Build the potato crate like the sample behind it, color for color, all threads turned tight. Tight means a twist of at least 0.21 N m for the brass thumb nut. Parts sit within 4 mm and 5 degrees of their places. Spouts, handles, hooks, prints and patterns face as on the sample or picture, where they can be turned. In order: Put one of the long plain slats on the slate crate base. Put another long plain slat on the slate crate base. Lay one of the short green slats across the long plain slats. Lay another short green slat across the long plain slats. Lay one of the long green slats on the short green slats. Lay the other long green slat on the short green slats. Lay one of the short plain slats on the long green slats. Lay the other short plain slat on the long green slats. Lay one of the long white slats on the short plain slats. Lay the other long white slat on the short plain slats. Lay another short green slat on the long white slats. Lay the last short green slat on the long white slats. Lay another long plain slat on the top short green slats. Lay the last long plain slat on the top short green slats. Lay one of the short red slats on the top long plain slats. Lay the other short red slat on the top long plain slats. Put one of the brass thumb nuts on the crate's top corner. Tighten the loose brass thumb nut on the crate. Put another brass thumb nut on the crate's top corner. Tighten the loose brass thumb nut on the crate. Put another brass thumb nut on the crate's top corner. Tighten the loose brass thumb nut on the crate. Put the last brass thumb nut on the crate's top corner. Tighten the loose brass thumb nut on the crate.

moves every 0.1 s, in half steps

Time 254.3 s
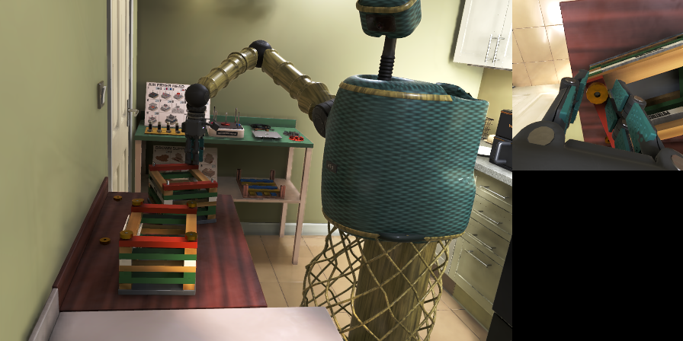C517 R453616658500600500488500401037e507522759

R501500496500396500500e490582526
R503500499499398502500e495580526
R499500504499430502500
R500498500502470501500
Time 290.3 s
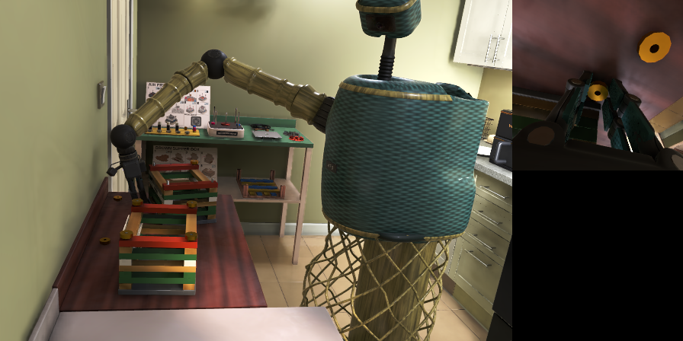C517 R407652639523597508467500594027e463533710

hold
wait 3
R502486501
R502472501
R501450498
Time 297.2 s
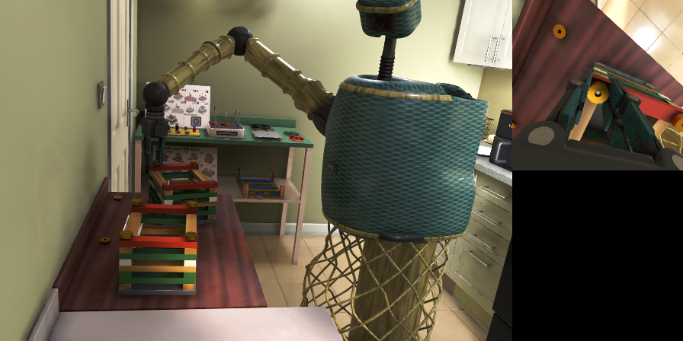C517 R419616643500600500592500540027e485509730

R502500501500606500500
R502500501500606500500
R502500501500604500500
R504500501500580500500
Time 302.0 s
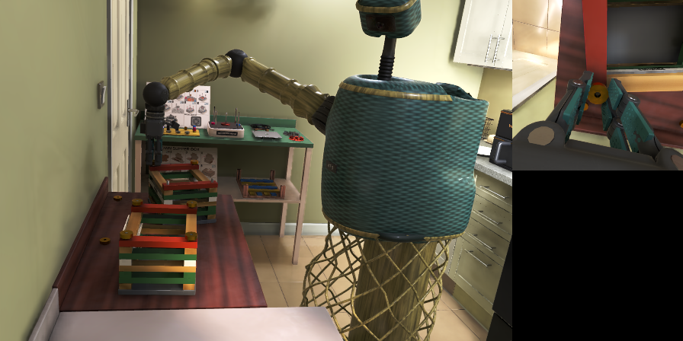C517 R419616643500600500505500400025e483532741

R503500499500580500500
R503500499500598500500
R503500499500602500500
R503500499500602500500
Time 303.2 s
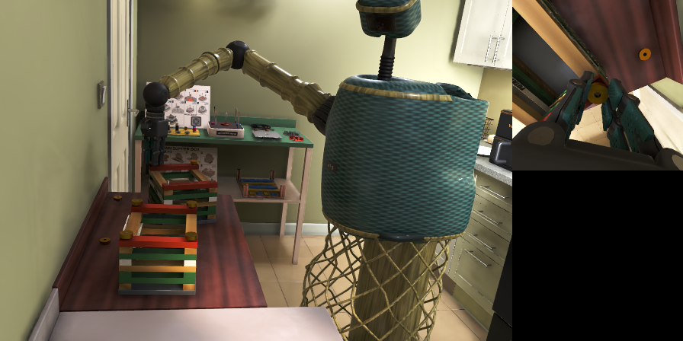C517 R419616643500600500421500562025e484524738

R503500499500600500500
R503500499498602499500
R503500499500602500500
R503500499500602500500
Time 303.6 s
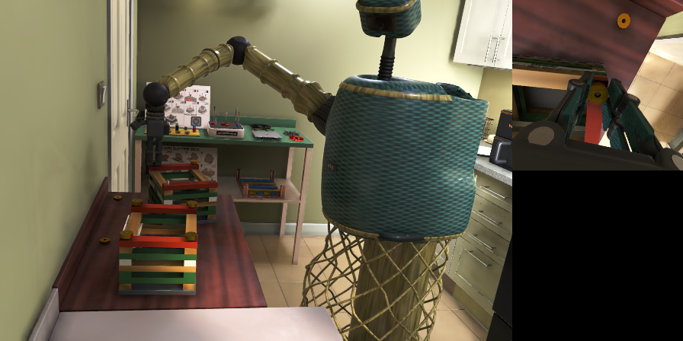C517 R419616643500600500487500599025e484519736

R503500499500602500500e501484492
R503500499500602500500
R503500499498602499500
R503500499500602500500
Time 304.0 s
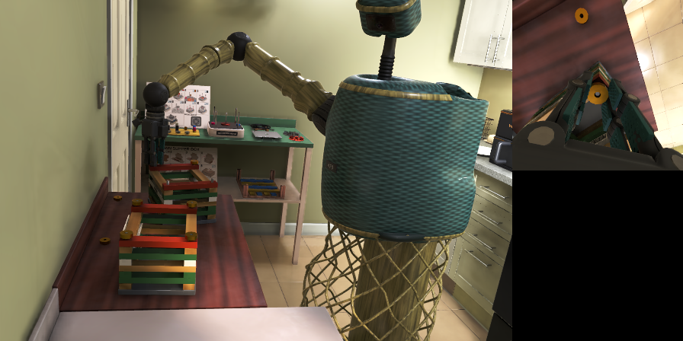C517 R419616643500600500560500580025e485515734

R503500499500604500500
R503500499498604499500
R503500499500606500500
R503500499501608498500
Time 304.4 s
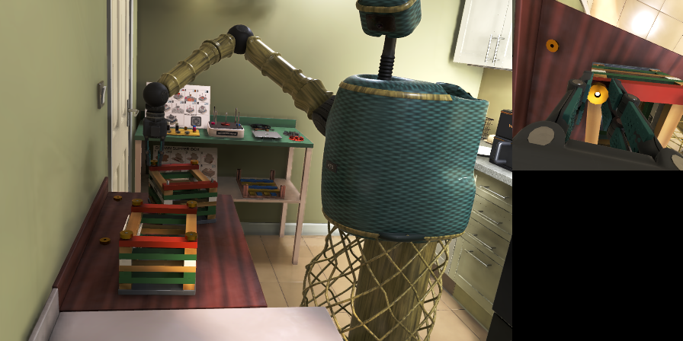C517 R419616643500600500599500512025e486508729

R503500497501606498500
R503500497500598500500
R503500499500562500500
hold
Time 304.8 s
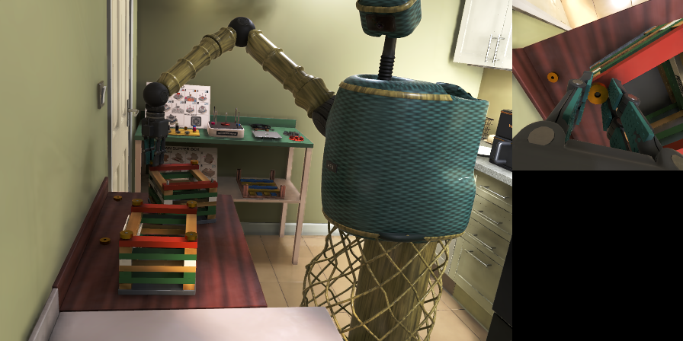C517 R419616643500600500590500456025e487500724

hold
hold
R503500499501500498512
hold
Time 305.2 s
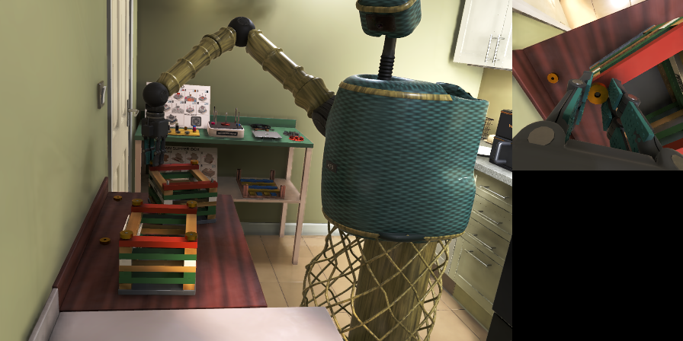C517 R419617643500600500589500455030e487500723

hold
R501500498
R501500498500476500500
R501498498500432500500
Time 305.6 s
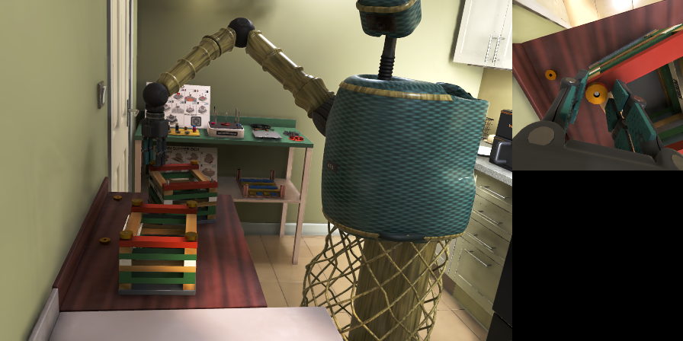C517 R419617643500600500593500462037e486501724

R500498500500402500500
R500500500499394502500e496544533
R501500498499394502500
R501500498500394500500
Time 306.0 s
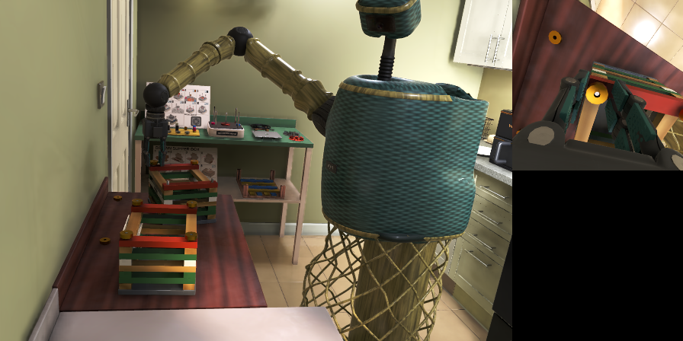C517 R419617643500600500588500547037e485510730

R501498498500396500500
R502500501500396500500
R500498500500398500500
R500500500500398500500
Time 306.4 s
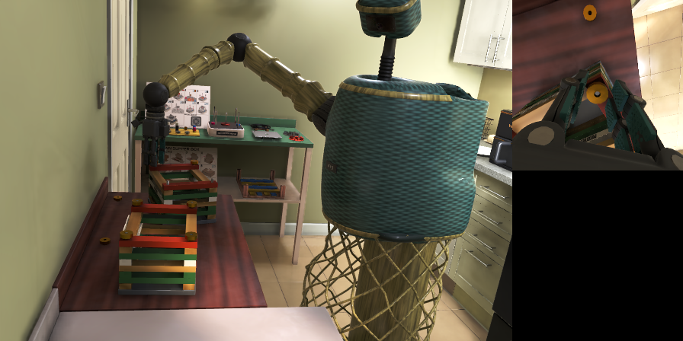C517 R419617643500600500529500596037e485516734

R501500498500398500500
R501498498500400500500
R501500498500400500500
R501500498500398500500
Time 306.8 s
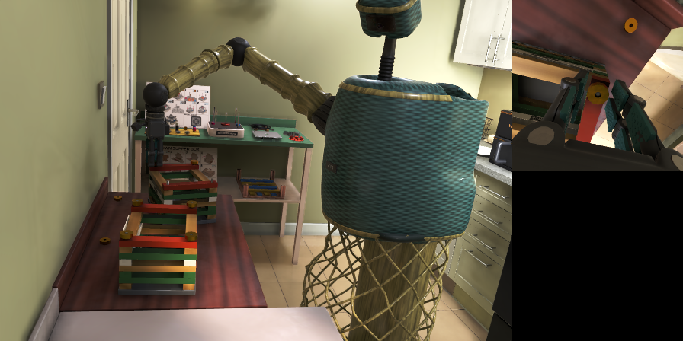C517 R419617643500600500454500589037e484520736

R501498498500398500500
R502498501500398500500
R502500501499398502500
R501500498500398500500
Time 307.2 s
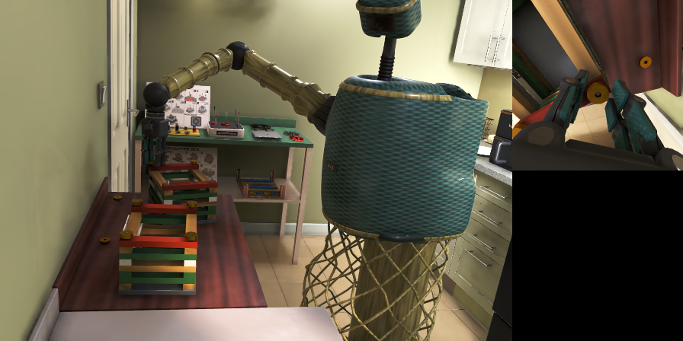C517 R419617643500600500405500531037e484524738

R501500498500400500500
R501500498500400500500e498522510
R502498501500398500500
R502498501500398500500
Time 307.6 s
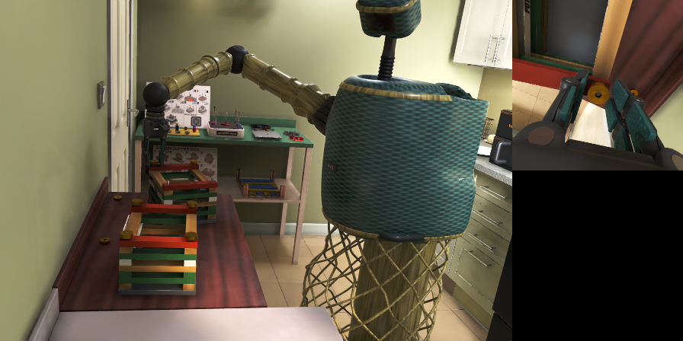C517 R419617643500600500410500456037e483528740

R501500498500398500500
R501500496500398500500
R501498498500398500500
R500498500500398500500
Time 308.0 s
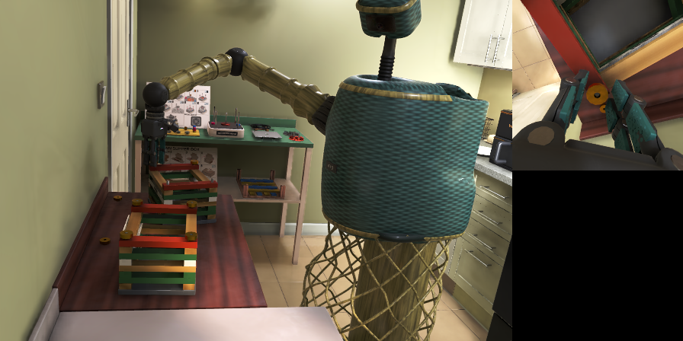C517 R419616643500600500467500406037e483531741

R500500500499398502500
R501500498499422502500
R501498498500464500500
hold
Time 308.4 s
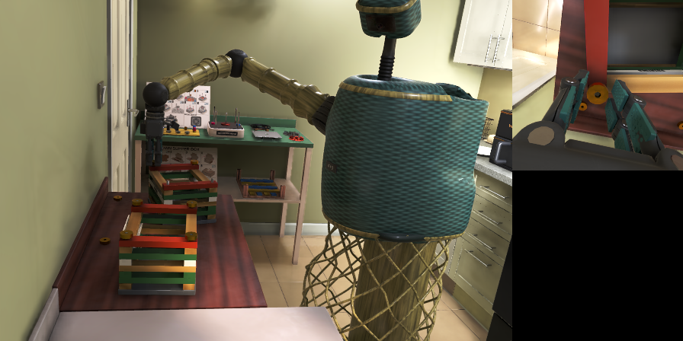C517 R419616643500600500512500401037e483533741

hold
R502500501502500501463
hold
R501500498500500500500
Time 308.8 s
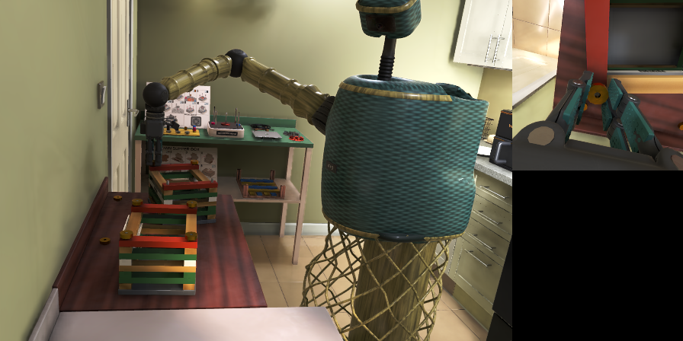C517 R419617643500600500512500401025e483532741

hold
R501500498500524500500
R501500498500564500500
R501500498500592500500
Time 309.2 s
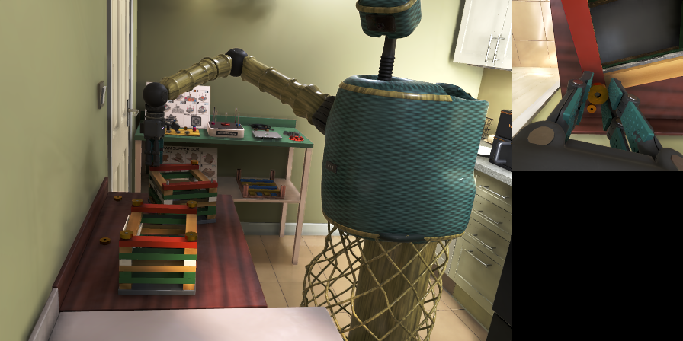C517 R419617643500600500480500402025e483531741

R501500498500600500500
R501500498500602500500e502496501
R501500498500602500500
R501500498500600500500
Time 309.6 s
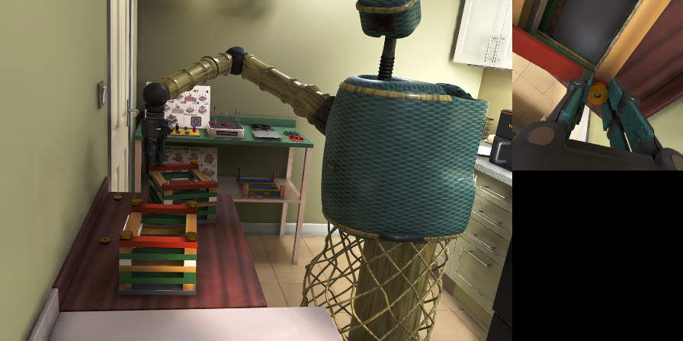C517 R419617643500600500417500444025e483530740

R501500498500602500500
R503500499500602500500
R503500499500602500500
R503500499500602500500
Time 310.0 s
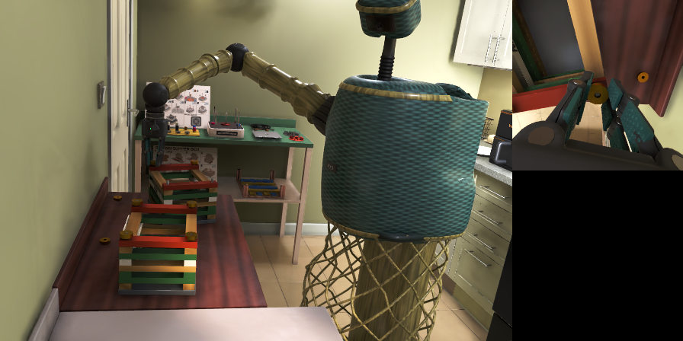C517 R419617643500600500402500518025e483526739

R503500499500602500500
R503500499500602500500
R503500499500602500500
R503500499500602500500e501488496
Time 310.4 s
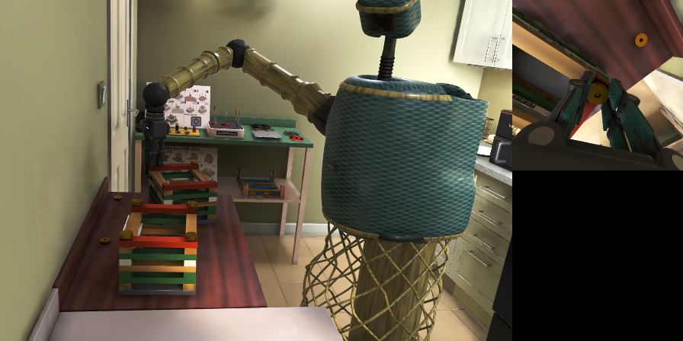C517 R419617643500600500443500582025e484522737

R503500499500602500500
R503500499500600500500
R503500499500600500500
R503500499500602500500
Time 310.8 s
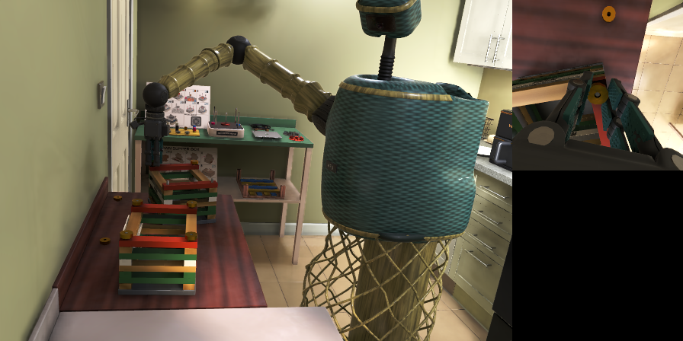C517 R419617643500600500506500600025e484519736

R503500497500602500500
R503500497500602500500
R503500497500602500500
R503500497500602500500
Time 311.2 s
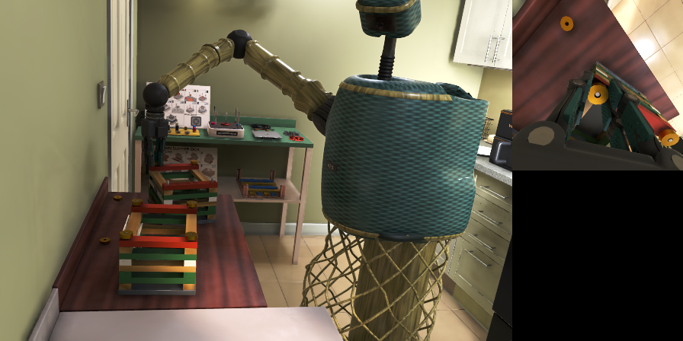C517 R419617643500600500581500559025e485513732

R503500497500602500500
R503500497500604500500e503474482
R503500497500606500500
R503500497498606499500
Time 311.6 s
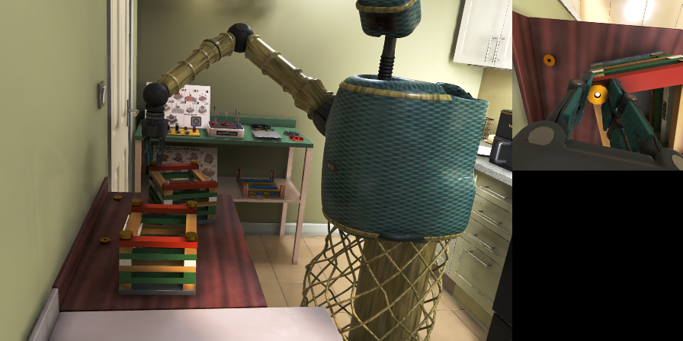C517 R419617643500600500599500483025e486506728

R503500497500586500500
R501500496500544500500
hold
hold
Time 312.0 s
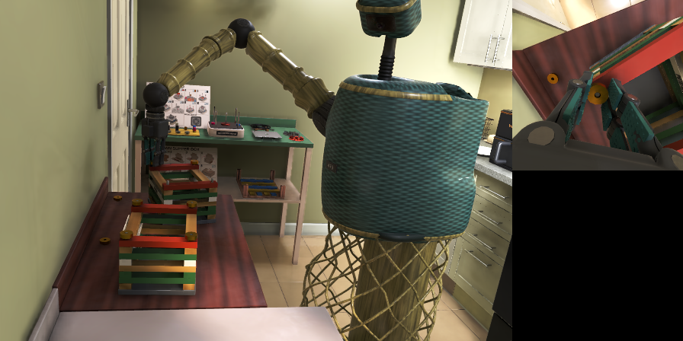C517 R419617643500600500589500455025e486502725

R501500496500498500512
hold
hold
hold
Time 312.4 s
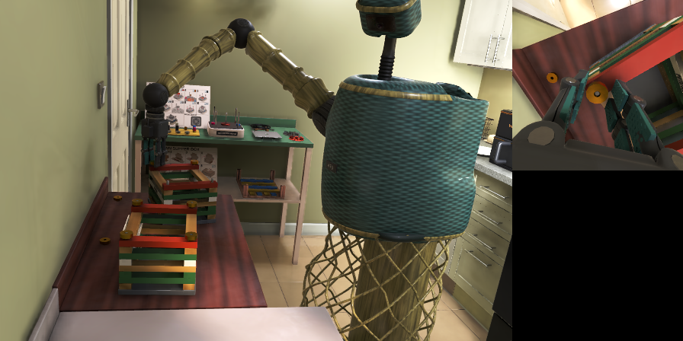C517 R419617643500600500590500456037e486502724

R502498501500494500500
R502500501500460500500
R501500498500418500500
R500500500500398500500
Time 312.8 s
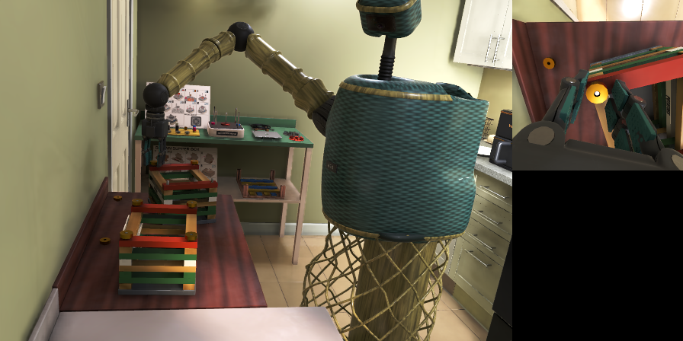C517 R419617643500600500600500496037e486505727

R500500500500394500500
R501500498500396500500
R501498498500398500500
R503498499500398500500
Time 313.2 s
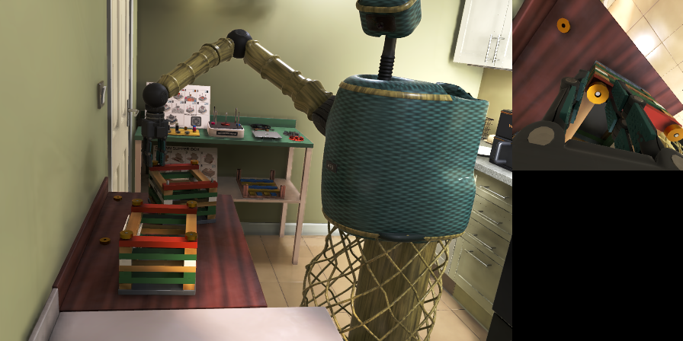C517 R419617643500600500573500568037e485512732

R500498500500398500500
R500500500500398500500
R501500498500398500500e497532518
R501500498499398502500
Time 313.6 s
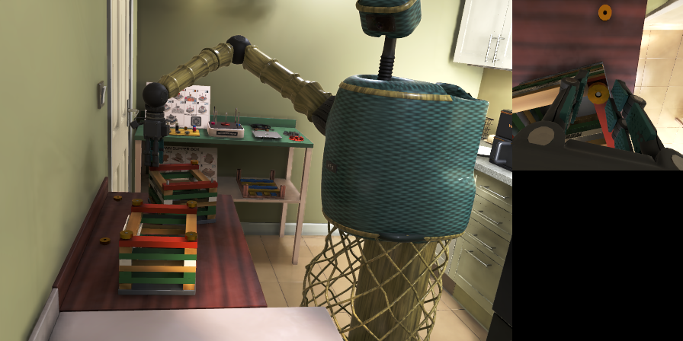C517 R419617643500600500504500600037e484518735

R502500501500400500500
R503498499500400500500
R501498498500398500500
R500500500500398500500
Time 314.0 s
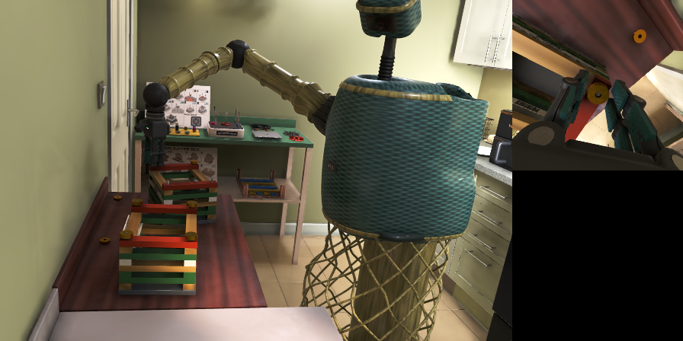C517 R419617643500600500433500574037e484523737

R500500500500400500500
R503500499500400500500
R501500498500398500500
R501500498500398500500
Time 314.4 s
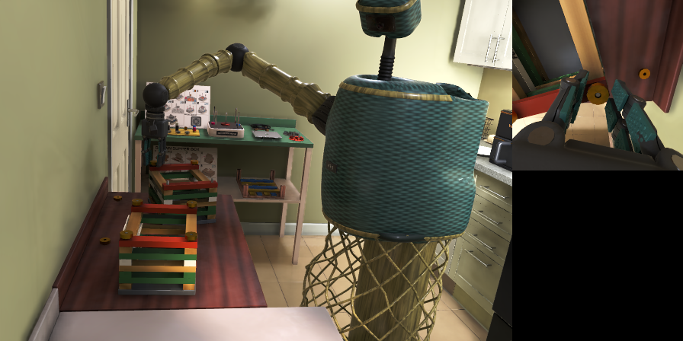C517 R419617643500600500400500507037e483526739

R501498498500398500500
R500498500500398500500
R502500501500398500500
R501500498500400500500
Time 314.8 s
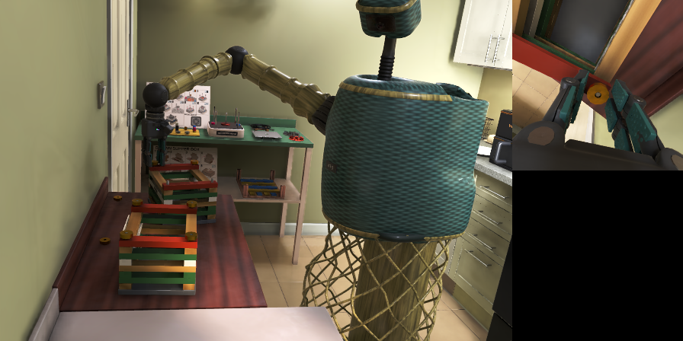C517 R419617643500600500424500435037e483529740

R501498498500400500500
R501500498500400500500
R503500499499398502500
R502500501499400502500e500516506
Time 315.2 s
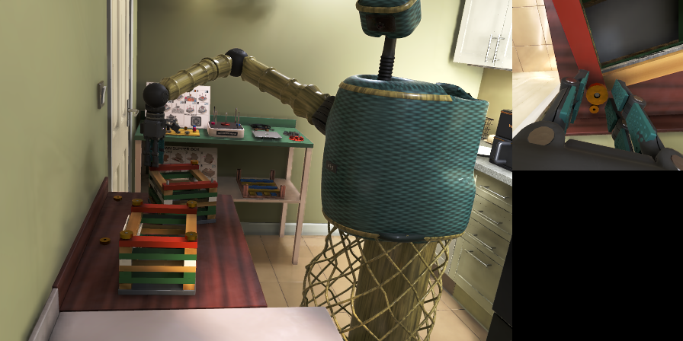C517 R419617643500600500491500400037e483532741

R500498500500434500500
R501498498500474500500
hold
R501500498500500500463
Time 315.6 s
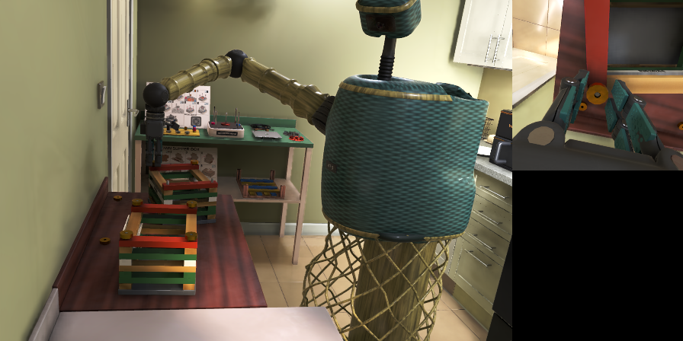C517 R419617643500600500512500401037e483533742

hold
hold
hold
R503498499500504500500
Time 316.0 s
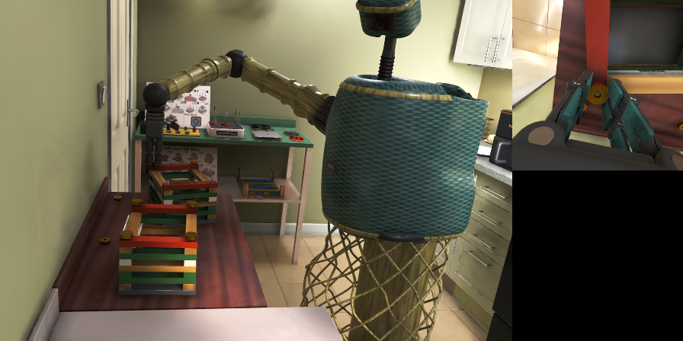C517 R419617643500600500511500401026e483533741

R503498499500536500500
R503498499500576500500
R503498499500596500500
R503498499500600500500
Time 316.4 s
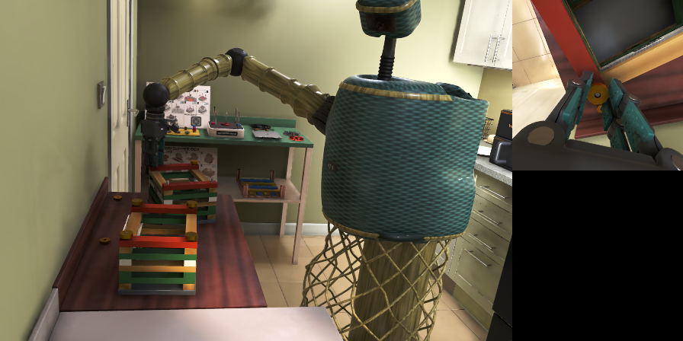C517 R419617643500600500456500410026e483531741

R503498499500602500500e501494498
R503498499500602500500
R503498499500600500500
R503498499500600500500
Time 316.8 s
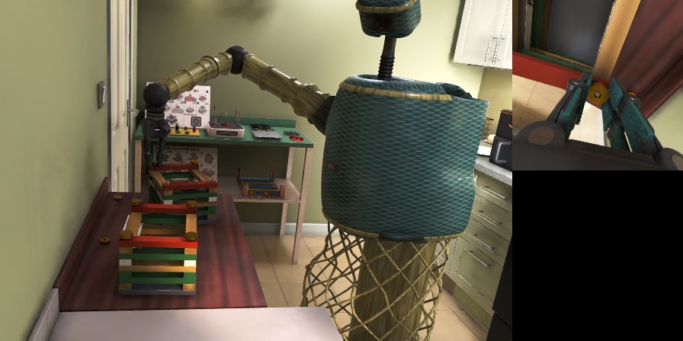C517 R419617643500600500409500458026e483529740

R503498499498602499500
R503500499498602499500
R503500499500602500500
R503500499500602500500
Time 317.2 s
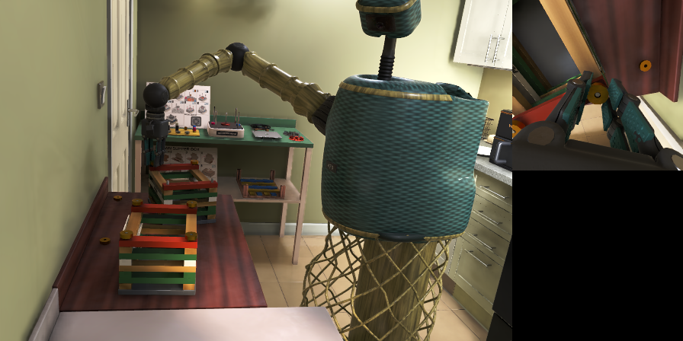C517 R419617643500600500409500542026e484525739

R503500499500602500500
R503500499500600500500
R503500499498600499500e502488494
R503500499498602499500
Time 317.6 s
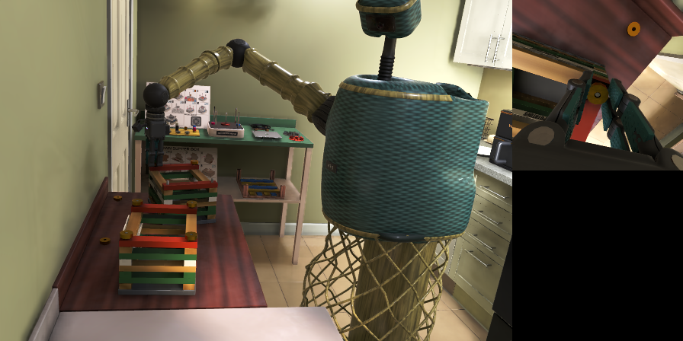C517 R419617643499600500464500593026e484522737

R503500499498602499500
R503500499501602498500
R503500499499602497500
R503500499498602499500e502482490
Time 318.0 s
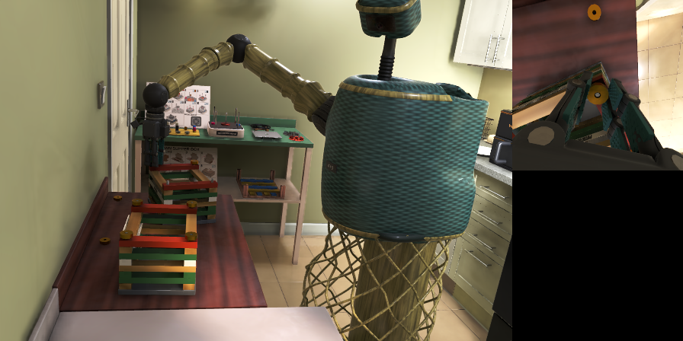C517 R419617643500600500540500592026e484517735

R503500499500600500500
R503500499500602500500
R503500497500602500500
R503500497500602500500e504476484
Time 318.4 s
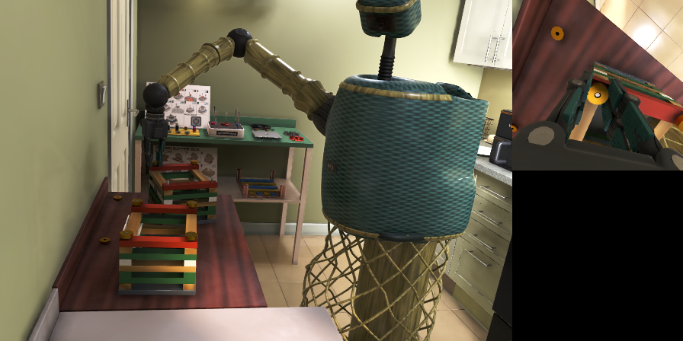C517 R419617643500600500593500537026e485511731

R503500497500606500500
R503500499500606500500
R503500497500604500500
R503500497500574500500
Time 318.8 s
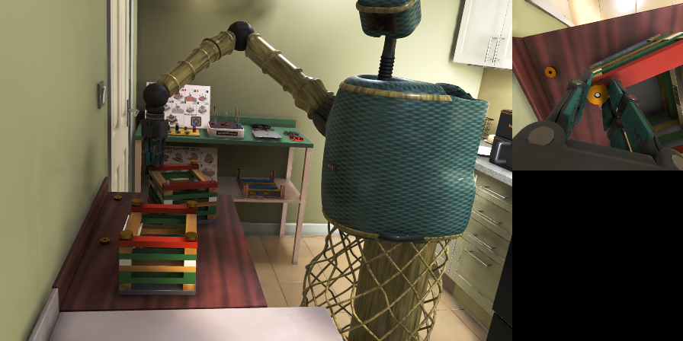C517 R419617643500600500593500462026e486504726

R503500497500532500500
hold
hold
R503500497500500500511
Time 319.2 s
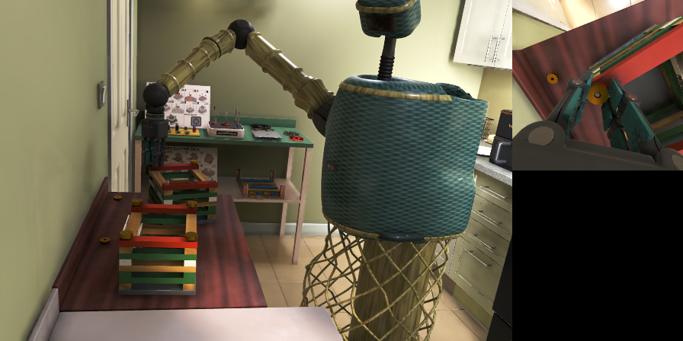C517 R419617643500600500589500455026e486503725

hold
hold
hold
R500498500500486500500
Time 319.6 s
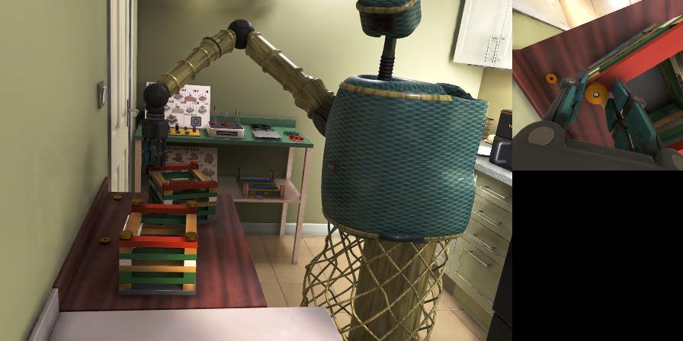C517 R419617643500600500589500455037e486503725

R500498500500446500500
R500500500500408500500
R500500500500394500500
R500500500500394500500
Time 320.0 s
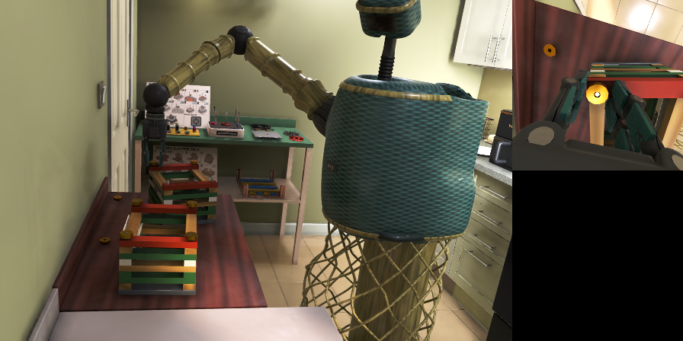C517 R419617643500600500597500522037e485508729

R501498498500396500500
R501500498500398500500
R503500499500400500500e495534519
R500500500500400500500
